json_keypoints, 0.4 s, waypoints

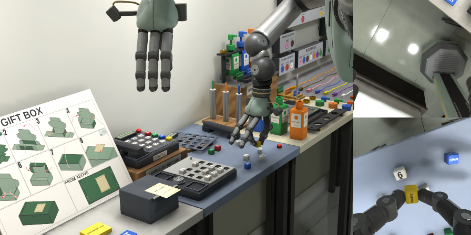R 316 -303 71, 6 6 -100, 68 73 9, 12, tips 0 -16 145, 23 93 136, 0 13 147, -23 93 136. L 480 410 472, 0 0 -100, 0 -100 0, 126, tips 0 76 145, 23 -74 147, 0 -74 147, -23 -74 147. Base. Camera 262 1490 743, 16 -94 -31, -99 -16 -3
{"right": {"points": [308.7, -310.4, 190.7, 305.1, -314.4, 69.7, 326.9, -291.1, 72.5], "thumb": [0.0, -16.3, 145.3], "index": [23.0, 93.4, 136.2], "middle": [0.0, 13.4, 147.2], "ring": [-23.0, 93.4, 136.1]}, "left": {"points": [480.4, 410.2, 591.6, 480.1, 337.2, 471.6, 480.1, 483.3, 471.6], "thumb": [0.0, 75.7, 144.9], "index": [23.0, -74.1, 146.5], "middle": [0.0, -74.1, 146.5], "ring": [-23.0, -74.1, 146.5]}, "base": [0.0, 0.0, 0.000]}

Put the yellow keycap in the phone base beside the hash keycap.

{"right": {"points": [352.0, -255.2, 197.0, 352.0, -254.5, 76.6, 352.3, -234.6, 78.4], "thumb": [0.0, -12.0, 144.5], "index": [23.0, 93.8, 136.2], "middle": [0.0, 6.6, 145.3], "ring": [-23.0, 92.9, 136.5]}, "left": {"points": [479.1, 410.1, 592.0, 479.0, 337.0, 472.0, 479.0, 483.1, 472.0]}, "base": [0.1, 0.1, 0.001]}
